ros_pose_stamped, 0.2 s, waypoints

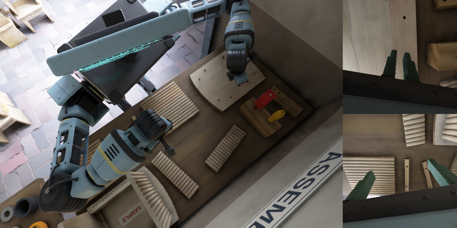R 403 -157 200, 0 0 -100, 0 -100 0, 110. L 494 318 108, 18 28 -94, 86 -51 1, 15. Base. Camera 556 -206 880, -26 22 -94, 77 64 -6
right_pose: {position: {x: 0.4029, y: -0.1566, z: 0.2003}, orientation: {x: -1.000, y: 0.000, z: 0.000, w: 0.000}}
right_gripper: {position: 0.1100}
left_pose: {position: {x: 0.4938, y: 0.3180, z: 0.1083}, orientation: {x: -0.856, y: -0.489, z: -0.152, w: 0.079}}
left_gripper: {position: 0.0147}
base: {forward: 0.0000, left: 0.0000, turn_left: 0.000}

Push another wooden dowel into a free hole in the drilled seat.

right_pose: {position: {x: 0.4029, y: -0.1563, z: 0.2003}, orientation: {x: -1.000, y: 0.000, z: 0.000, w: 0.000}}
left_pose: {position: {x: 0.5187, y: 0.3462, z: 0.1057}, orientation: {x: -0.882, y: -0.439, z: -0.158, w: 0.070}}
left_gripper: {position: 0.0200}
base: {forward: 0.0001, left: 0.0001, turn_left: 0.000}
